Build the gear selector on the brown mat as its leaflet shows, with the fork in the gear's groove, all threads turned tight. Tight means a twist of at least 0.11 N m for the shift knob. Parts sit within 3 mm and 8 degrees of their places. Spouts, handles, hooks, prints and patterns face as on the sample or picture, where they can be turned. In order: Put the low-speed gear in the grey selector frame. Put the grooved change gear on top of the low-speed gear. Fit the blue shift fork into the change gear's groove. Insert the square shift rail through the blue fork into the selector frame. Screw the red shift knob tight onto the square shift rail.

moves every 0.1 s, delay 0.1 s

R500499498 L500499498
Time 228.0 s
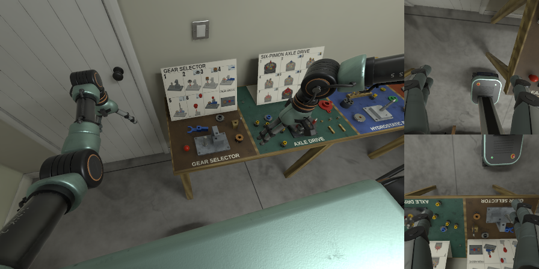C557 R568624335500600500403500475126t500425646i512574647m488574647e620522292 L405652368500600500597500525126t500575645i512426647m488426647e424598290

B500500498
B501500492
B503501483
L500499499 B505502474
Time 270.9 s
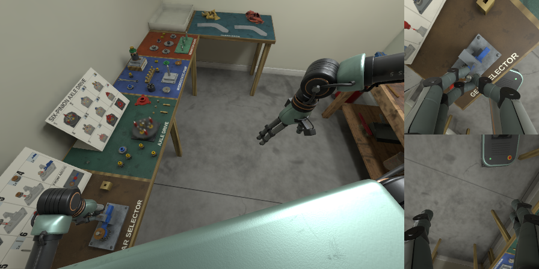C556 R568624335500600500403500475126t500425646i512574647m488574647e619521293 L396678279483599500587515547000t500508645i512489647m488500644e411623200

L500505499
L500505499
L500505499
L500504499
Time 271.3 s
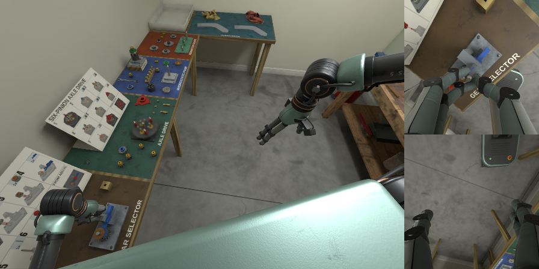C556 R568624335500600500403500475126t500425646i512574647m488574647e619521293 L396681279483599500587515547000t500508645i512489647m488500643e412623200

L500502498
hold
hold
L499499499
L499500499
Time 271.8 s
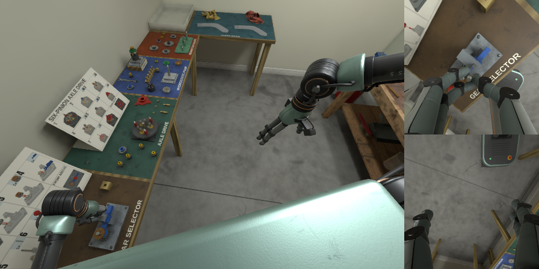C556 R568624335500600500403500475126t500425646i512574647m488574647e619521293 L396681279483599500587515547000t500508645i512489647m488500643e412623200

L500504499
L500510499
L500517499
L500521499
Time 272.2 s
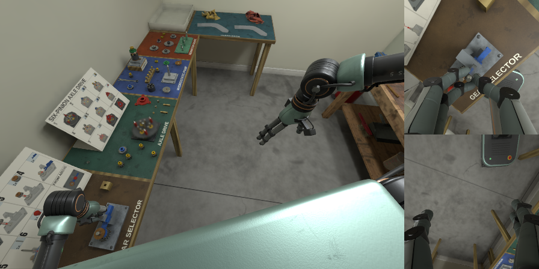C556 R568624335500600500403500475126t500425646i512574647m488574647e619521293 L396685279483599500587515547000t500508645i512489647m488500643e415624200

L500518499
L500511499t500491496i500514494
L500506499t500497498i500505498m500501499
Lt500501500i500499500m500499500
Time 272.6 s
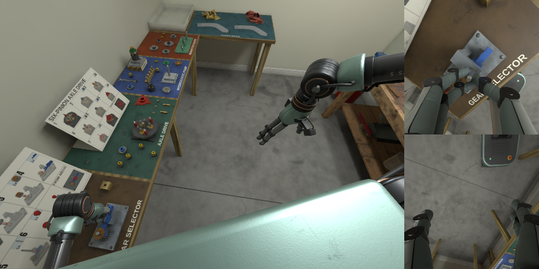C556 R568624335500600500403500475126t500425646i512574647m488574647e619521293 L396692279483599500587515547000t500508645i512489647m488500643e418626201

L500500499t500502500i500498500m500498500
Lt500503500i500497500m500496500
Lt500504500i500496500m500495500
Lt500508500i500493499m500489502
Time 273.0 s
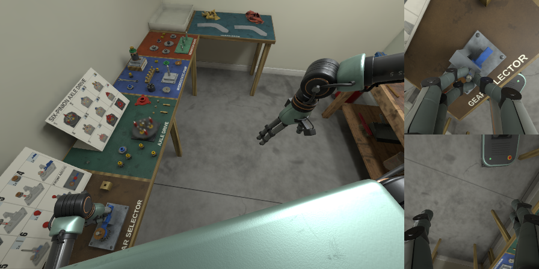C556 R568624335500600500403500475126t500425646i512574647m488574647e619521294 L396692279483599500587515547003t500511645i512486647m488497643e418626201

Li500497499m500489502
Lt500504500m500491502
hold
L500499500m500497501
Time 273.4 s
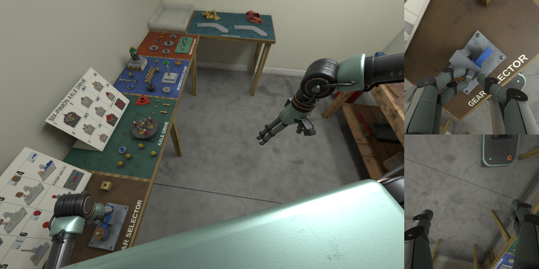C556 R568624335500600500403500475126t500425646i512574647m488574647e619521293 L396692279483599500587515547017t500518645i512482646m488486646e418626201

hold
Li500501500
hold
hold
L499497495
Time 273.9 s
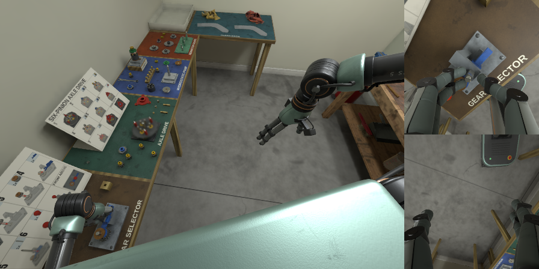C556 R568624335500600500403500475126t500425646i512574647m488574647e619521293 L396692280483599500587515547017t500518645i512483646m488484646e418626201

L498495489
L496498476500497499500
L495504464500494497500t500505500i500495500m500495500
L493509456501491495500t500509500i500491500m500490500
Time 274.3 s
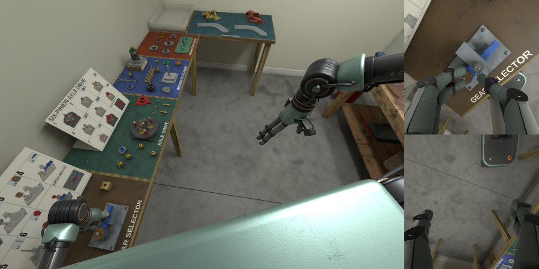C557 R568624335500600500403500475126t500425646i512574647m488574647e619521293 L394692270485599499585513551019t500519645i512482646m488483646e411620193

L492512452501487493500
L491515450501485492500
L492518452501485493500
L493521458502487494500
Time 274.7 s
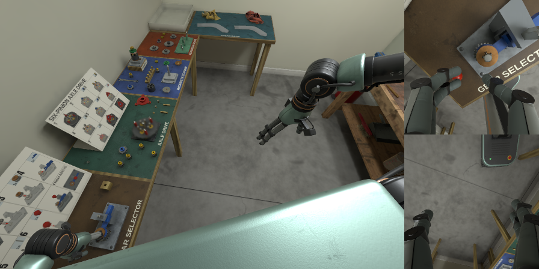C556 R568624335500600500403500475126t500425646i512574647m488574647e619521294 L391698250495600499574504567035t500527645i512475646m488474646e397602181

L495521467502491495500
L497518479501495497500
L499513491500498499500
L500507497
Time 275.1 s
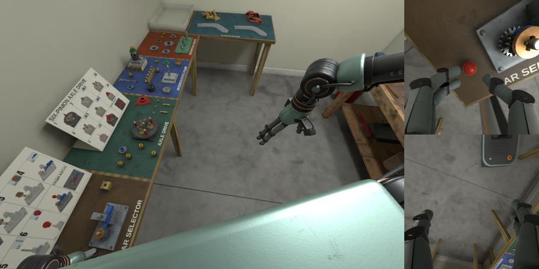C556 R568624335500600500403500475126t500425646i512574647m488574647e619521294 L390706241500600500567500574036t500527645i512474646m488474646e396599178

hold
hold
hold
L500503499500501500500
L500509499500502500500
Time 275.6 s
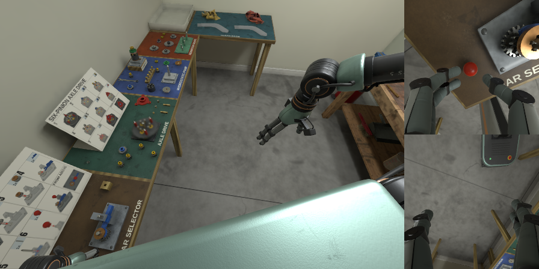C556 R568624335500600500403500475126t500425646i512574647m488574647e619521294 L390707241500600500567500574036t500527645i512474646m488474646e397600178

L500517498500502500500
L501522499500502500500
L501519499
L500513500t500496500i500504500m500504500
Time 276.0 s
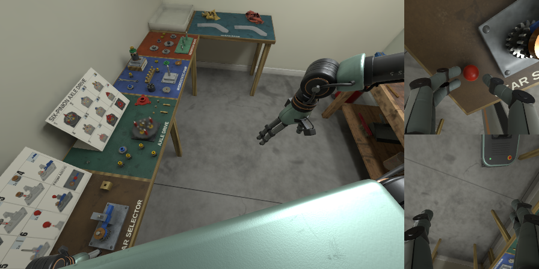C556 R568624335500600500403500475126t500425646i512574647m488574647e619521294 L390715241500600500570500572036t500527645i512474646m488474646e404607180

Lt500489500i500511500m500511500
L500502499t500497500i500502500m500502500
Lt500498500i500502500m500502500
L500500499500501500500t500496499i500503499m500503499
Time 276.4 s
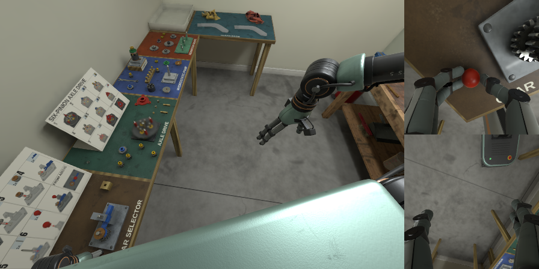C556 R568624335500600500403500475126t500425646i512574647m488574647e619521294 L390717241500600500570500572026t500522646i512479647m488479647e405609181

Lt500491497i500507498m500507498
Lt500487495i500510497m500510497
L501498499i500510497m500510497
L501493499
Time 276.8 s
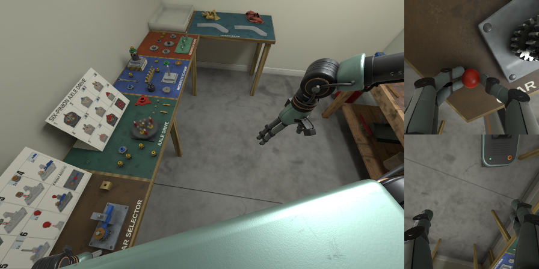C556 R568624335500600500403500475126t500425646i512574647m488574647e619521294 L390717241500600500570500571022t500520645i512480646m488480646e405609181

L500485499
L501472500501498500500
L504460502501495500500
L511453504500491500500
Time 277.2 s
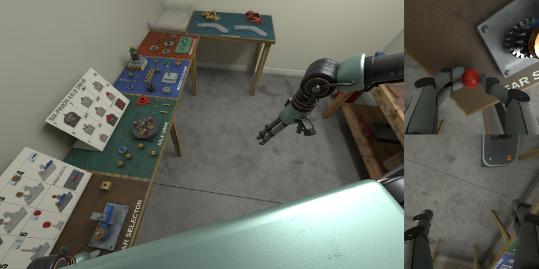C556 R568624335500600500403500475126t500425646i512574647m488574647e619521294 L390709241500600500569500573022t500520645i512480646m488480646e397599178

L518451508500487500500
L528457512500486500500
L536467516499486500500
L540477521500486500500
